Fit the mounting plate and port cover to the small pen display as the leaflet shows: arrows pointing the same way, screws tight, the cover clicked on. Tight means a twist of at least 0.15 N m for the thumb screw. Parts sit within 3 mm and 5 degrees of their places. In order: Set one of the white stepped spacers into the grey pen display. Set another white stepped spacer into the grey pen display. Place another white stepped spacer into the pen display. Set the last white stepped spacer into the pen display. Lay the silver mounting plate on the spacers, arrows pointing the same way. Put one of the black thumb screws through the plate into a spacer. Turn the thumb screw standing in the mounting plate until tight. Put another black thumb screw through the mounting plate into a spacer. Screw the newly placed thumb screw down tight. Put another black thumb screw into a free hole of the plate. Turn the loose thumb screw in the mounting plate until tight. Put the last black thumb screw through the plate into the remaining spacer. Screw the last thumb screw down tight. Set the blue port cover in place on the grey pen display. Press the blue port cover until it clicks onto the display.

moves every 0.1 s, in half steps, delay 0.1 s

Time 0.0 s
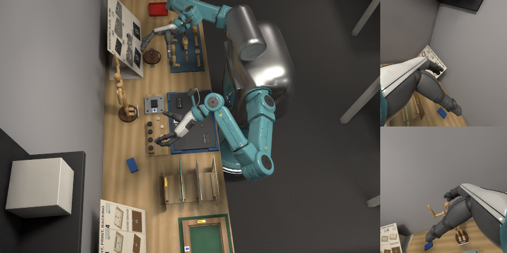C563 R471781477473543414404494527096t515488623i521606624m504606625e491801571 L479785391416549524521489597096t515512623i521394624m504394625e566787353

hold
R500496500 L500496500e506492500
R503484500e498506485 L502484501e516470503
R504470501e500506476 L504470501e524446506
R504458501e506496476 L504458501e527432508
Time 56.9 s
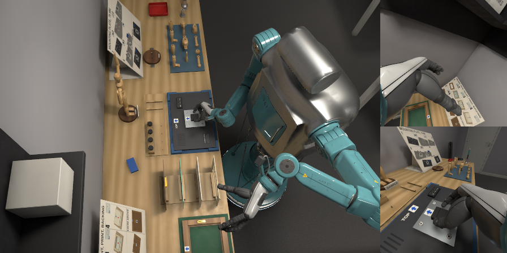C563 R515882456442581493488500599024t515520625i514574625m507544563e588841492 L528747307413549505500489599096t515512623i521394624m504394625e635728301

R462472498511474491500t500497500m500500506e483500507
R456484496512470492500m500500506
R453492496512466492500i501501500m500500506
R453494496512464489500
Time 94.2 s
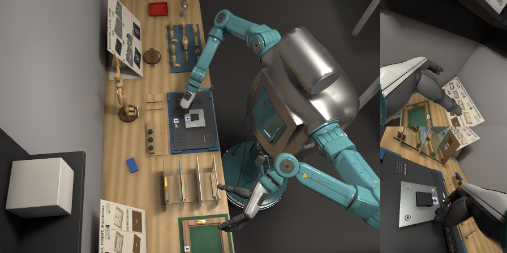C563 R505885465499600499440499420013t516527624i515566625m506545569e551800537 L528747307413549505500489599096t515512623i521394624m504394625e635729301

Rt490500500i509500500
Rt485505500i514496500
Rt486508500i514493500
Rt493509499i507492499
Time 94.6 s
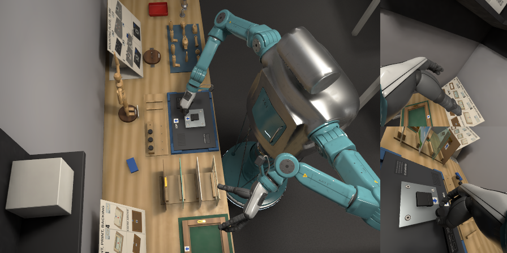C563 R505885465499600499440499420013t504527624i527565626m506545569e551800537 L528747307413549505500489599096t515512623i521394624m504394625e635729301

Rt502511499i498490498
Rt510513498i493487496
Rt511513498i493487496
Rt512509499i495491497
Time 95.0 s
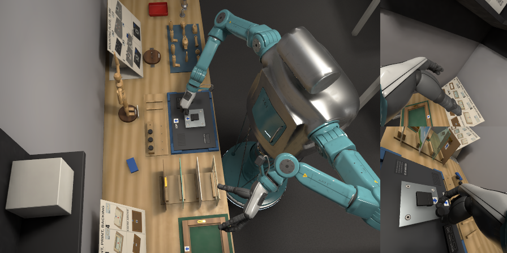C563 R505885465499600499440499420001t502535624i528557624m506545569e551800537 L528747307413549505500489599096t515512623i521394624m504394625e635729301

Rt512508499i494492497
Rt512508498i494492496
Rt512509497i494492496
Rt513511496i494491495
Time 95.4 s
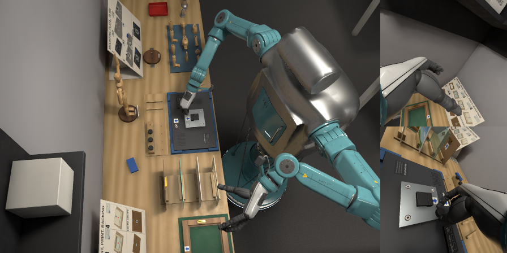C563 R505885465499600499440499420004t505533624i525559625m506545569e551800537 L528747307413549505500489599096t515512623i521394624m504394625e635729301

Rt512512496i494490496
Rt512514496i495488496
Rt510515495
hold
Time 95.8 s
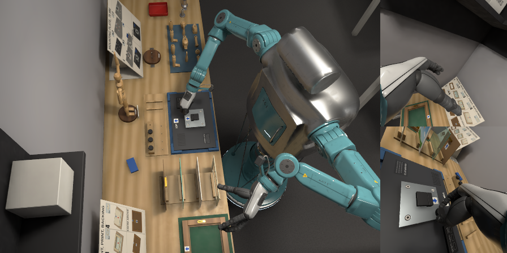C563 R505885465499600499440499420010t513529625i517563625m506545569e551800537 L528747307413549505500489599096t515512623i521394624m504394625e635729301

Rt503498500i498502500
Rt502495500i499505500
Rt499496500i500505500
Rt493498499i506502499
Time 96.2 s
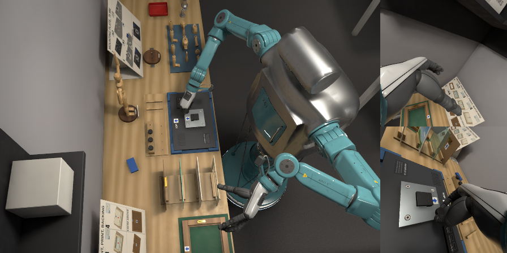C563 R505885465499600499440499420014t517526625i515566625m506545569e551800537 L528747307413549505500489599096t515512623i521394624m504394625e635729301

Rt487503500i512498500
Rt485507500i515494500
Rt489508500i510492500
Rt498510500i502490499
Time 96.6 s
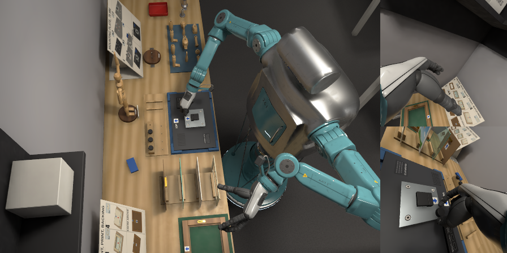C563 R505885465499600499440499420010t502529625i529564625m506545569e551800537 L528747307413549505500489599096t515512623i521394624m504394625e635729301

Rt507513499i495488497
Rt511514498i492486496
Rt512509499i494491497
Rt512508499
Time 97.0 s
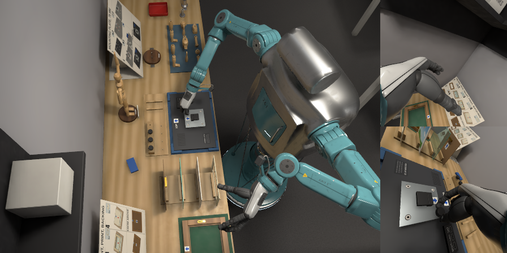C563 R505885465499600499440499420001t502535625i528556625m506545569e551800537 L528747307413549505500489599096t515512623i521394624m504394625e635729301

Rt513509498i495492496
Rt513510497i494492496
Rt513511496i493491495
Rt513512495i493490495
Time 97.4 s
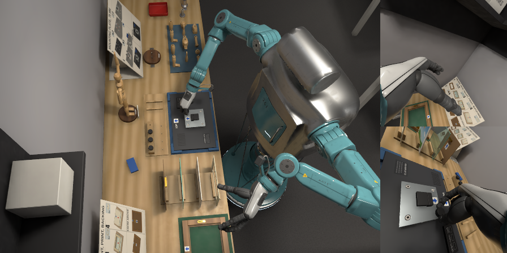C563 R505885465499600499440499420006t506531625i525560625m506545569e551800537 L528747307413549505500489599096t515512623i521394624m504394625e635729301

Rt512514495
Rt511515495i497488496
hold
Rt503500499i497502500
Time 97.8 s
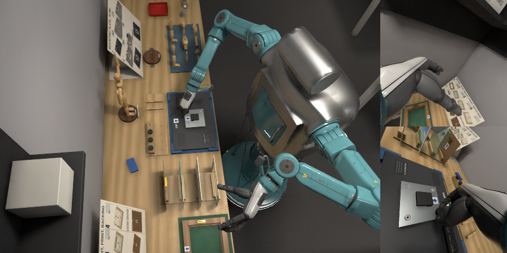C563 R504886465499600499440499420010t514529624i517563625m506545569e551800537 L527747307413549505500489599096t515512623i521394624m504394625e635729301

Rt502496500i498505500
hold
Rt496498500i503503500
Rt489501500i510499500
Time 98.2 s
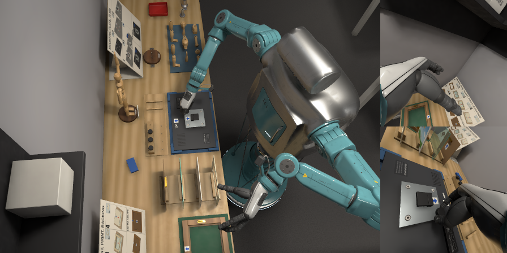C563 R505885465499600499440499420015t516526624i515567625m506545569e551800537 L528747307413549505500489599096t515512623i521394624m504394625e635729301

Rt484505500i514495500
Rt486507500i513493500
Rt495509499i506492499
Rt505512499i498489498
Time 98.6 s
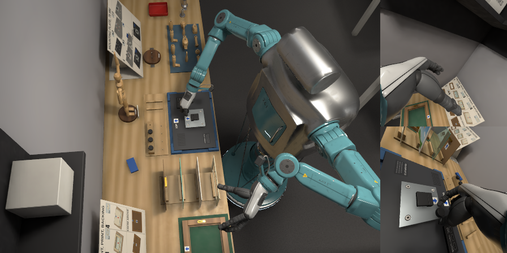C563 R505885465499600499440499420008t499530625i531562625m506545569e551800537 L528747307413549505500489599096t515512623i521394624m504394625e635729301

Rt511514498i493486496
Rt513509499i493490497
hold
Ri494491496
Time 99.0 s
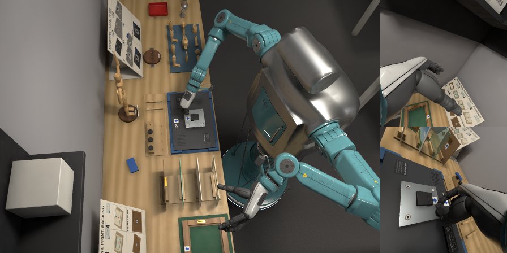C563 R505885465499600499440499420002t503534624i528557625m506545569e551800537 L528747307413549505500489599096t515512623i521394624m504394625e635729301

Rt512510498i494491496
Rt513511497i494491496
Rt513512496i493490495
Rt513513495i494489495
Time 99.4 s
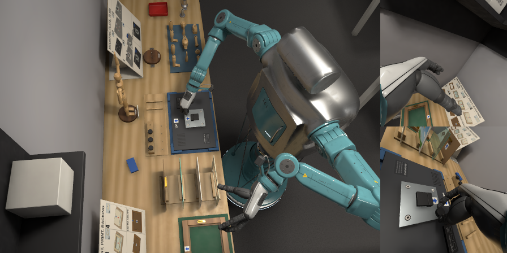C563 R505885465499600499440499420007t507531625i524560625m506545569e551800537 L528747307413549505500489599096t515512623i521394624m504394625e635729301

Rt512514495i495488495
hold
Rt504500499i497501500
Rt502498499i499503500
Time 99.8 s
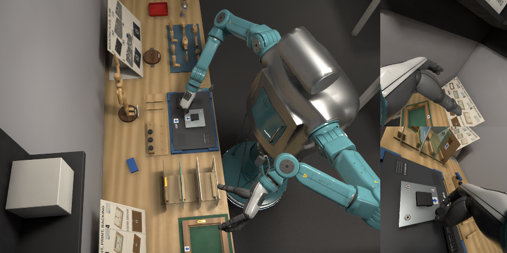C563 R504886465499600499440499420010t515529624i516563625m506545569e551800537 L527747307413549505500489599096t515512623i521394624m504394625e635729301

Rt501496500i499505500
Rt498497500i501504500
Rt492499500i508501500
Rt486504500i513497500
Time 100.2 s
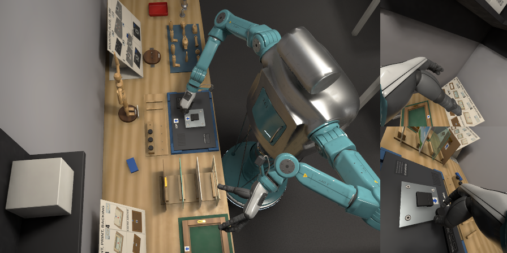C563 R505885465499600499440499420016t515525624i516568625m506545569e551800537 L528747307413549505500489599096t515512623i521394624m504394625e635729301

Rt485508500i514493500
Rt491509500i509492500
Rt500510499i500490498
Rt508513499i494487497
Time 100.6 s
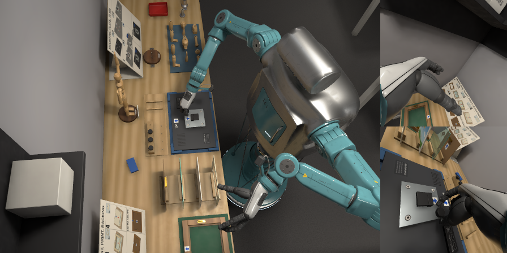C563 R505885465499600499440499420005t500533624i531561625m506545569e551800537 L528747307413549505500489599096t515512623i521394624m504394625e635729301

Rt511514498i492487496
Rt512509499i494491497
hold
Rt513509498i495492496
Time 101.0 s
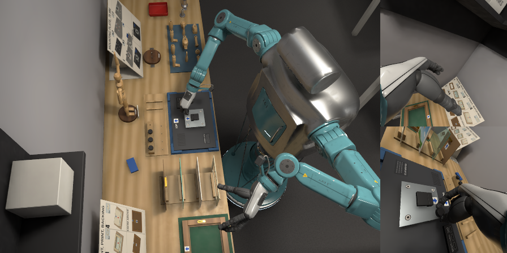C563 R505885465499600499440499420002t502534624i527557625m506545569e551800537 L528747307413549505500489599096t515512623i521394624m504394625e635729301

R500502500t513510497i494491496
Rt514511496i494491495
Ri494489495
Rt512514495i495488495
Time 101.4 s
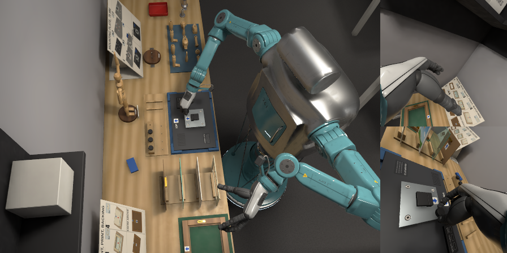C563 R505885465499600499440499420008t508530624i522561625m506545569e551800537 L528747307413549505500489599096t515512623i521394624m504394625e635729301

Rt511515495
Ri499487496
Rt503499499i498502500
Rt501496499i498505500
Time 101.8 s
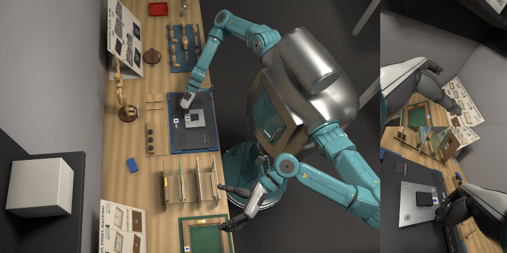C563 R504886465499600499440499420010t516529624i516563625m506545569e551800537 L528747307413549505500489599096t515512623i521394624m504394625e635729301

Rt500496500i500505500
Rt495498500i505503500
Rt488502500i511499500
Rt484506500i514494500
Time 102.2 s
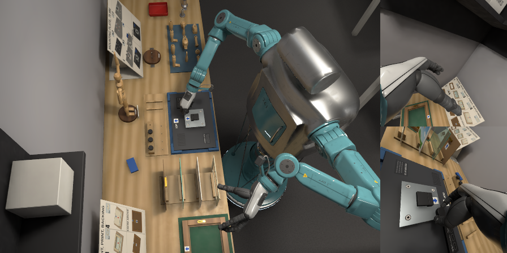C563 R505886465499600499440499420016t513525624i518568625m506545569e551800537 L528747307413549505500489599096t515512623i521394624m504394625e635729301

Rt488508500i511492500
Rt497509500i504491499
Rt506512499i496488497
Rt511514498i493486496
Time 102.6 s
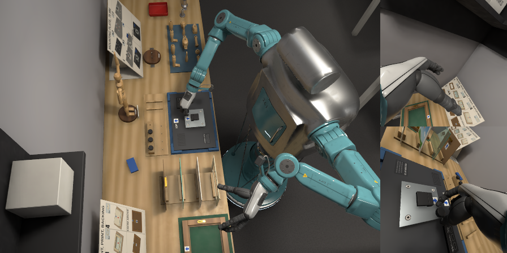C563 R505886465499600499440499420003t500533624i530559625m506545569e551800537 L528747307413549505500489599096t515512623i521394624m504394625e635729301

Rt512509499i494491497
Rt511508499
Rt511508498i494492496
Rt511509497
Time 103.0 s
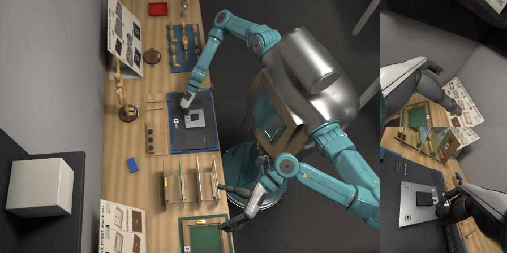C563 R505885465499600499440499420002t504534625i527558625m506545569e551800537 L528747307413549505500489599096t515512623i521394624m504394625e635729301

Rt512510497i494491496
Rt513511496i494490495
Rt512513496i494489496
Rt511514495i495488495
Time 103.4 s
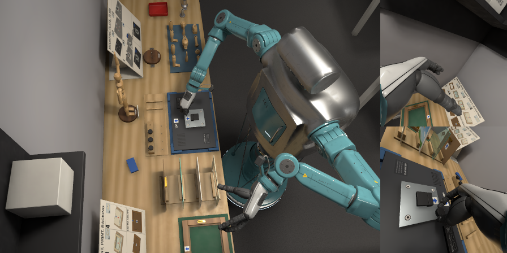C563 R505886465499600499440499420008t509530624i521562625m506545569e551800537 L528747307413549505500489599096t515512623i521394624m504394625e635729301

Rt510515495
Rt504500500i497501500
Rt502497500i499504500
Rt501496500i500505500
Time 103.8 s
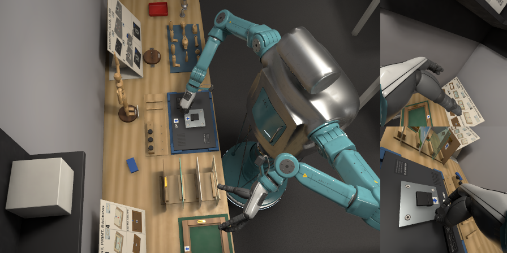C563 R505886465499600499440499420011t516528625i515564625m506545569e551800537 L528747307413549505500489599096t515512623i521394624m504394625e635729301

Rt497497500i503503500
Rt490500500i509500500
Rt485504500i514496500
Rt485508500i513493500
